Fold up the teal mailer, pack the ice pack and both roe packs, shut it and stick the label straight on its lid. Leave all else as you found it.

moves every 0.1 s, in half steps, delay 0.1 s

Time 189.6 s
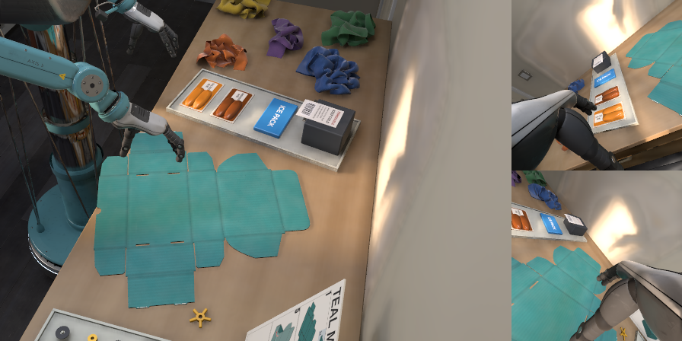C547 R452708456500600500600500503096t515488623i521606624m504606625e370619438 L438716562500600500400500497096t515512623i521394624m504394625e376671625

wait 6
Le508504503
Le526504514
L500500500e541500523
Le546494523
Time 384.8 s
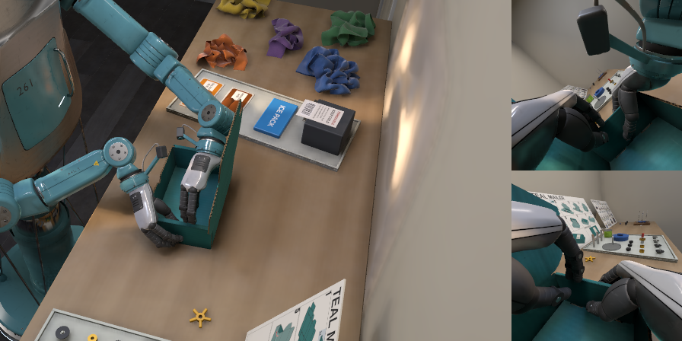C547 R466749434570571494486505401005t515537623i521558625m504558625e371730434 L474736437494592462522539589011t515465624i521439625m504440625e444701534

R501498502502500499500 L499526503i500499501
L499528503504500498500
L499530503i500501500
Li500503500
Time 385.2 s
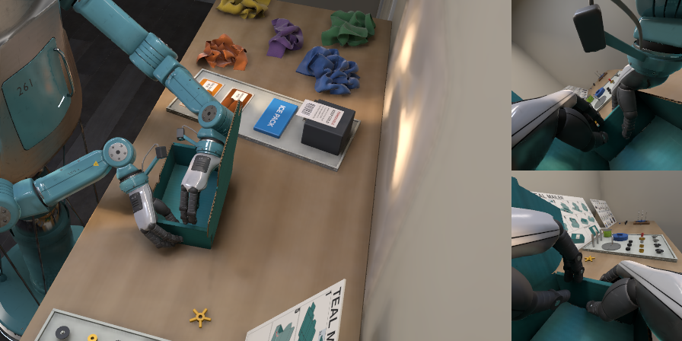C547 R466749433571571494486505401005t515538623i521558625m504558625e371730434 L474736437494592461522540589012t515465624i521436627m504441625e444701534

Rt501506498m500495498 Li500505499
Li500507499
Li500508498
Li499509498
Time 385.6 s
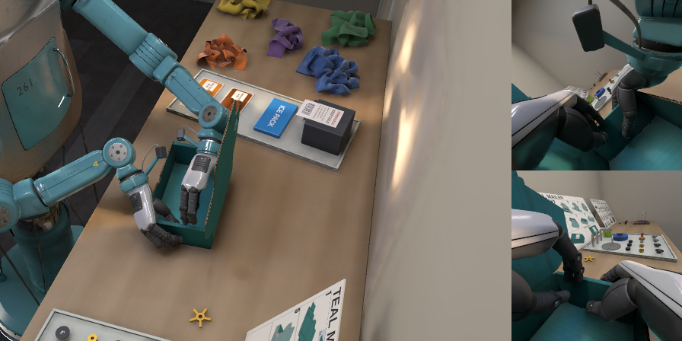C547 R466749433571571494486505401005t515538623i521558625m504558625e371730434 L474737437494592460522540589012t515465624i522435627m504441625e444701534

Rt502506498m500495497 Li499510498
Li499510498
L500528504i500509498
Li500507498
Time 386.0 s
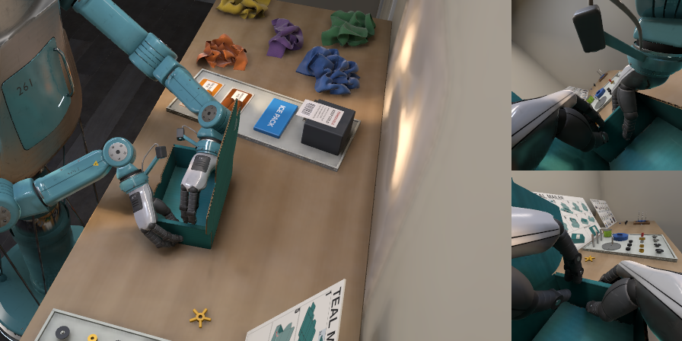C547 R466749434571571494486505401006t515537624i521557625m504557624e371730434 L474736437494592460522540589009t515465624i521442625m504441625e444701535

L503530505
Ri500494498 L502530508
L501522506i500501499
Rt501506498i500495498m500498499 L500502504i500496501m500498501
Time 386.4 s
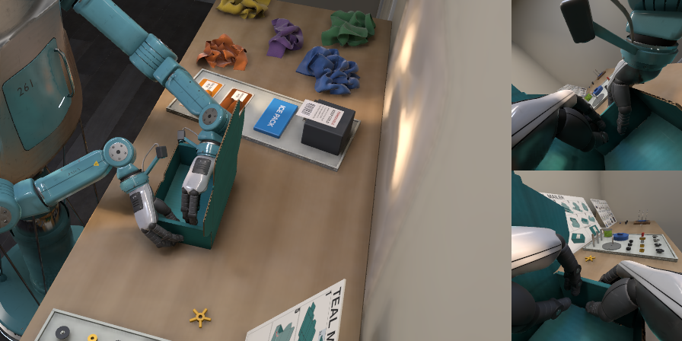C547 R467749434571571494486505401005t515536624i521557625m504556623e371730434 L474739439494592462522538590006t515465624i521447624m504442624e443702535

Rt501504499i500496499m500499500 Li500494501m500498501
hold
Lm500498501
hold
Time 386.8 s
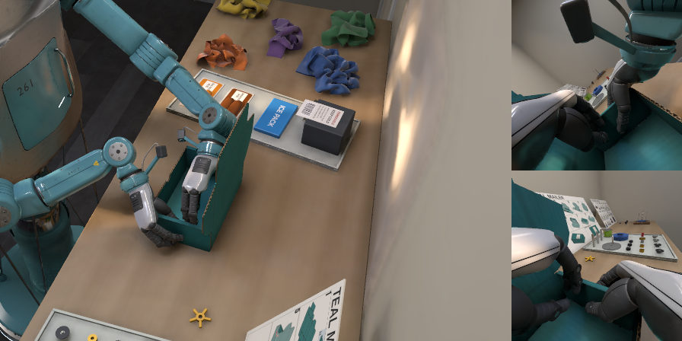C547 R466749434571571494486505401006t515535624i521557625m504556624e371730434 L474739439494593462522538590009t515465624i521441625m504442625e444702535

Lm500498501
Rt501507498i499495498 Lm501497501
Rt502508498i499494498m500498499
Rt502509497
Rt502510497i500493498m500497499 Lm500498501
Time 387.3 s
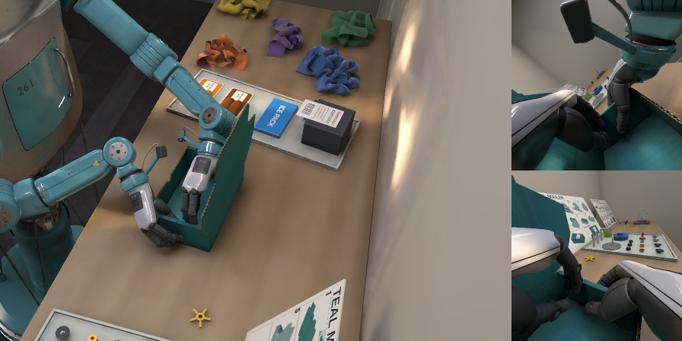C547 R466749434571571494486505401006t515536624i521557625m504556624e371730434 L474739439494593463522538590010t515465624i521441625m505440625e444702536

Rt501505499i500496499m500498500 L499496503
Rt500499500i500499500m501500500 L498486510502498499500
Ri500501500m500501500 L500472513504494498500
R500502500t500499500i500502500m500503500 L497460512504488500500m500501499
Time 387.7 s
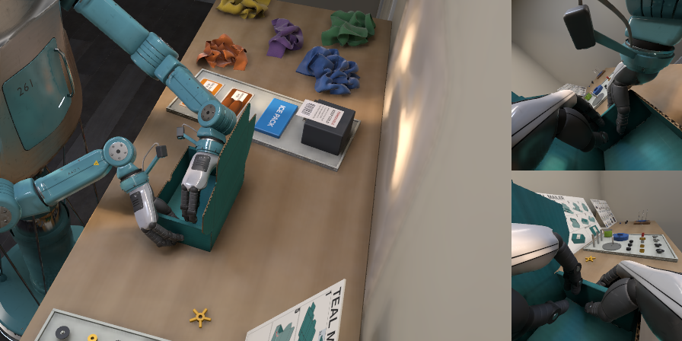C547 R467749434571570494486505401007t515534624i521557625m504556624e371730434 L474738441495593464521537591011t515465624i521441625m504439626e444702537

Rt500498500i500503500m500503500 L497464508504488500500
Rt500498500i500503500m500504500 L497480503m500502499
Rt500494500i500507500m500507501
hold
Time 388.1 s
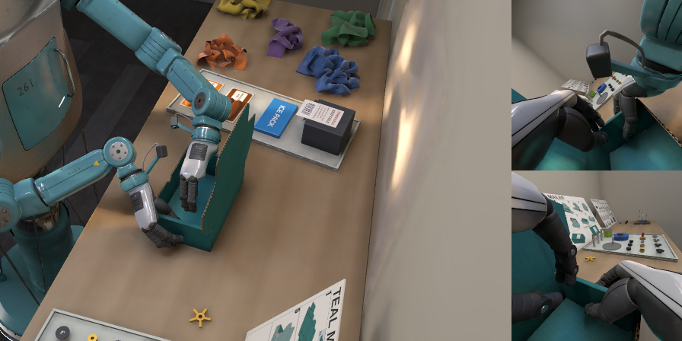C547 R467749434571571494486505401015t515531624i521561625m504561624e371730434 L473732442498594466516534593010t515465624i521441625m504441625e446701542

Rm500505501
hold
Rt500499500i500502500m500502500 L501498506502496499500t500504500i500497500m500496500
Rt500497500i500504500m500504500 L499484536508478503500t500509500i500491500m500491500
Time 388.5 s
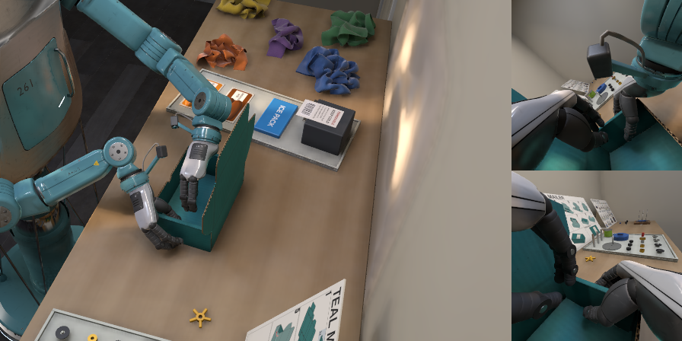C547 R467749434571571494486505401023t515528624i521566625m504566625e371730434 L473732442498594466516534593010t515465624i521441625m504441625e446701542

Ri500503500 L495470571513460505500t500514500i500486500m500486500
L497468583514448507500t500517500i500483500m500485500
R501496502499498503500t500498500i500501500m500502500 L500478581514444507500t500519500i500482500m500483500
R504480498500492515500i500501500m500501500 L507486576514444507500t500519500i500482500m500482500
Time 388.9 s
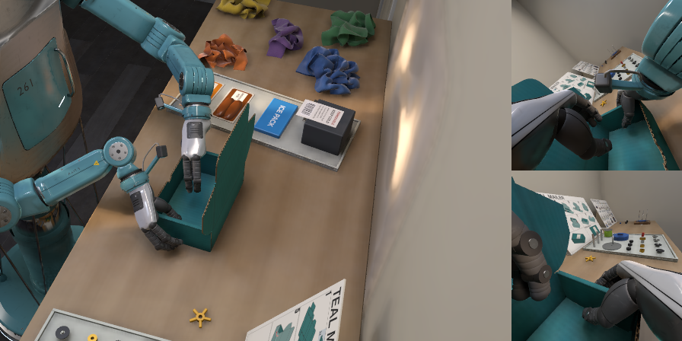C547 R467749434570571494487505401029t515525624i521569625m504569625e371730434 L473726457504597475486526596041t515481624i521425625m504425625e447702556

R506462495502484528500t500497500i500502500m500502500 L509490577515444509500t500519500i500482500m500481500
R507448497498472529500i500502500 L514494584514444511500t501515500i500483500m500481500
R506442495495462527500i500502500m500502500 L521496587510444513500t500513500i500490501e493498547
R504440494492454521500t500497500i500503500m500502500 L524500590509444514500
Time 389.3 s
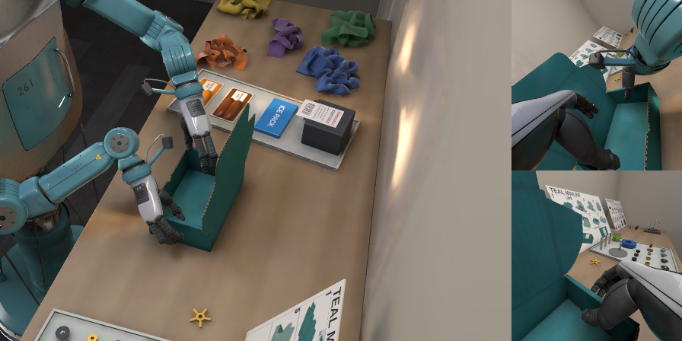C547 R467741434557582503501503400034t515522624i521571625m504571625e376728432 L476725474506599486448515584086t515503625i521402625m504402625e445704567

R500442491492450517500m500502500e513480439 L526502594508444516500i500498500
R492454482491446513500t500497500i500503500m500503500 L527502597506448517500m500499500
R486468474492446510500 L528502599505454515500
R482476471493446510500t500497500i500503500m500503500 L528502599505466511500
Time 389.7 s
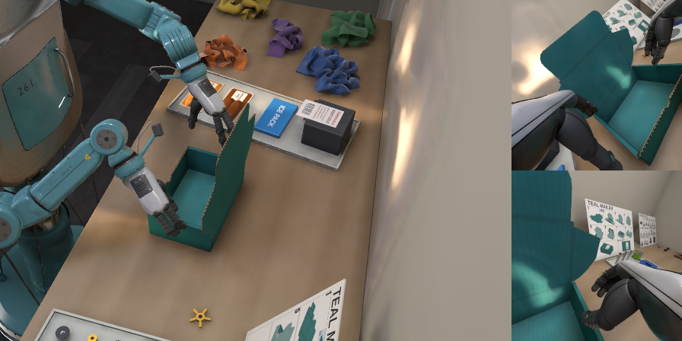C547 R466731431543589516537499407039t515520624i521574626m504574625e379724420 L481725495499600491418504557095t515508624i521399626m504398625e442703577

R481476469493446510500 L533504599503478507500
R481476469493444510500t500496500i500503500m500503500 L540504596
R479478470493444510500t500498500 L545504594502496499500
R478478471493446508500t500496500i500503500m500504500e474462430 L557504586
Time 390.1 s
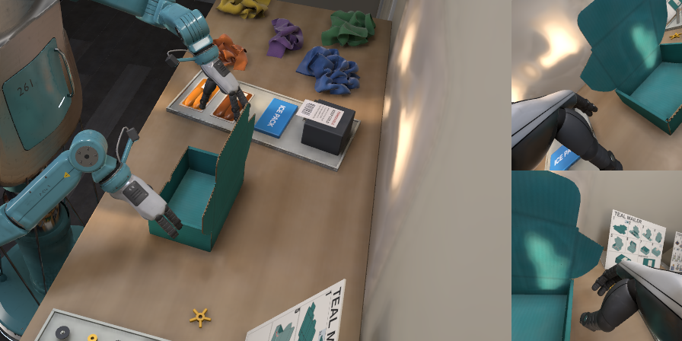C547 R461726425528592526571499430046t515517624i521577626m504577625e373720405 L489725515496600492411500546095t515508624i521398626m504398625e438700591

R477482473491446509500t500498500m500502500 L569504578502496499500
R474486477488446508500t500496500i500504500m500504500 L576504573502496499500
R473488479487446506500t501498500i500502500m500502500 L578504569502496499500
R471490480487446506500t501495500i500504500m500504500 L578506568504494498500
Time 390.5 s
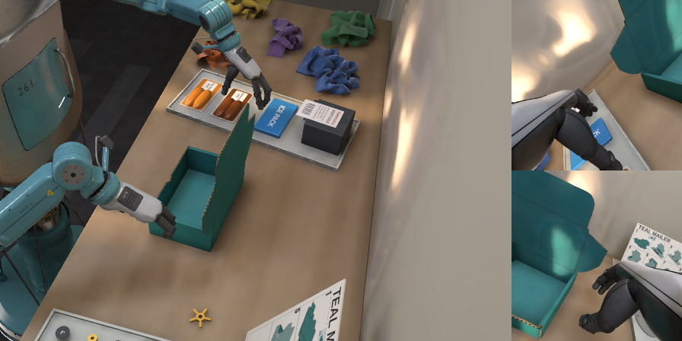C547 R455722420512596526593499463052t515513624i521581626m504581625e368712391 L503726532497600493410500543095t515508624i521398626m504398625e436695599

R472492482487450506500i500503500 L574512565
R482496489491470504500t500497500 L560530554502496499500
R494498496 L542550538
R500500500500498500500 L523568520501498497500
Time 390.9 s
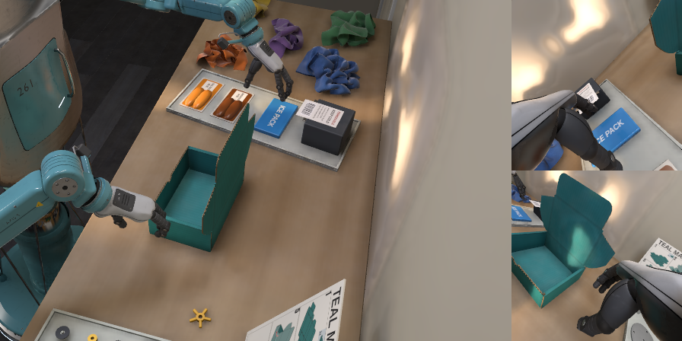C547 R450721417502598521600500490059t515509624i521584626m504584625e364705384 L518732545497600495409499541095t515508624i521398626m504398625e438693598

L508570507
L500546500
L499518498502500499500
L499502498
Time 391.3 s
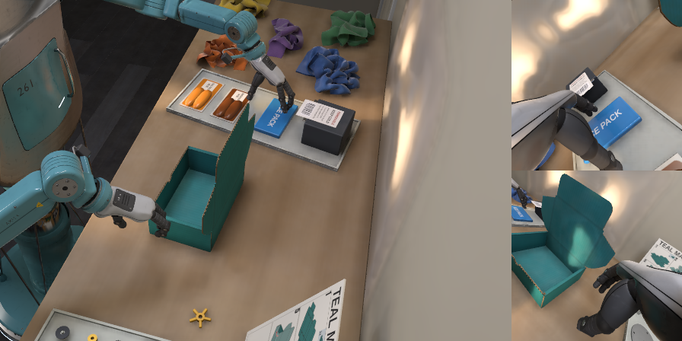C547 R450721417502598521600500491059t515509624i521584626m504584625e364705384 L519742546498600495408500540095t515508624i521398626m504398625e437697596

hold
hold
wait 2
Le494522483
Le489542467
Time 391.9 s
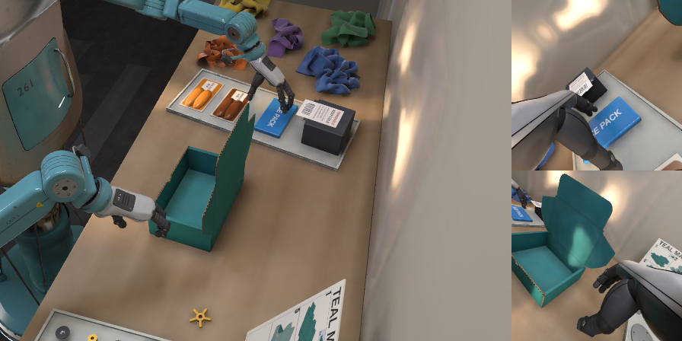C547 R450721417502598521600500491059t515509624i521584626m504584625e364705384 L519742546498600495408500540095t515508624i521398626m504398625e437697596

L500500500e489548461
Le489546457
Le489544452
Le491540447
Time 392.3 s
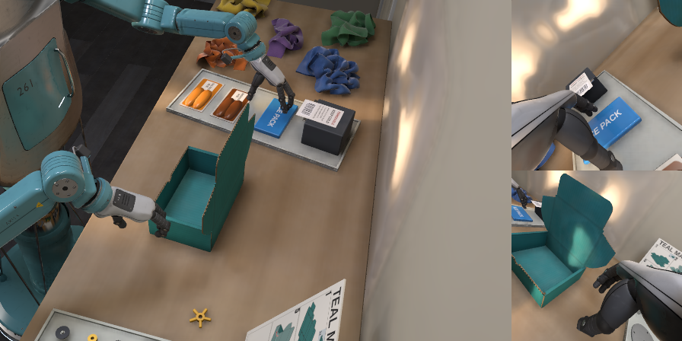C547 R451721417502598521600500491059t515509624i521584626m504584625e364705384 L519742546498600495409500540095t515508624i521398626m504398625e434708586

Le492536444
L500502500e494532439
Le496524444
hold
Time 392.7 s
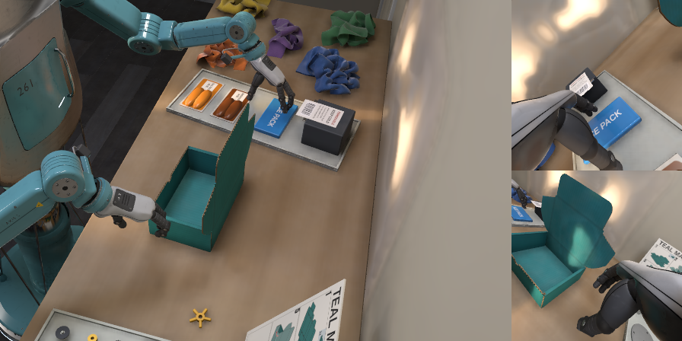C547 R450721417502598521600500491059t515509624i521584626m504584625e364705384 L519742546498600495409500540095t515508624i521398626m504398625e432714577

L500500500
hold
hold
hold
L514512496t500503499i500497499m500497500
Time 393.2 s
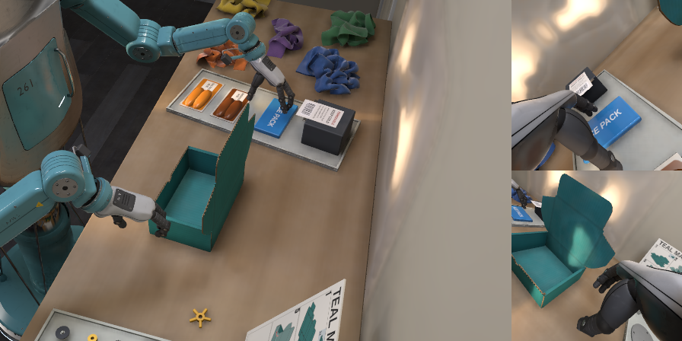C547 R450721417502598521600500491059t515509624i521584626m504584625e364705384 L519742546498600495408500540095t515508624i521398626m504398625e432715573

L526524490
L530532488500502500500t501504499i500496499m500496500
L524532491
L514532496
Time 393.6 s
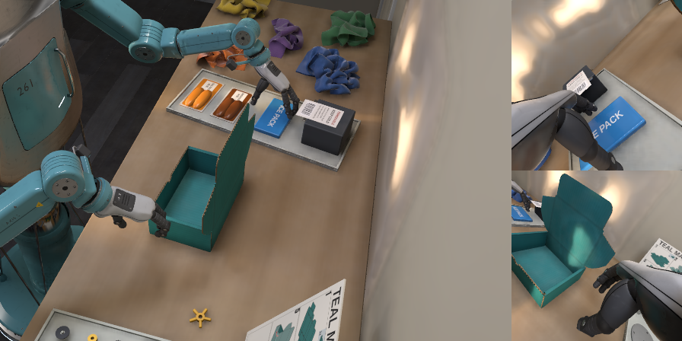C547 R451721417502598521600500491059t515509624i521584626m504584625e364705384 L524746544498600495409500541096t515511623i521396625m504395625e435714571

L505528497
L500518500
hold
hold
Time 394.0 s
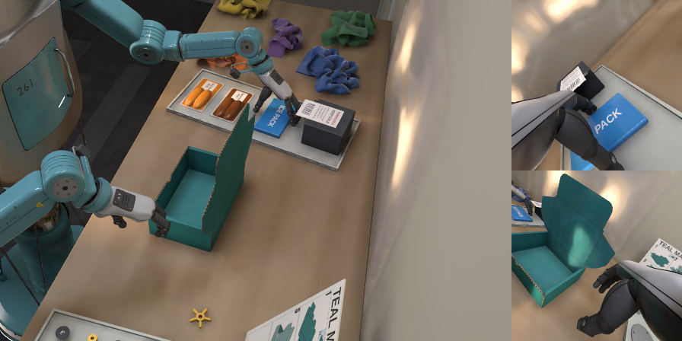C547 R450721417502598521600500491059t515509624i521584626m504584625e364705384 L525752544498600495409500541096t516513623i521394624m504394625e435713570

L500502500t500497501i500506501m500504500
Lt500495501i500509501m500506500
hold
Lt499496501i500506500m500506501
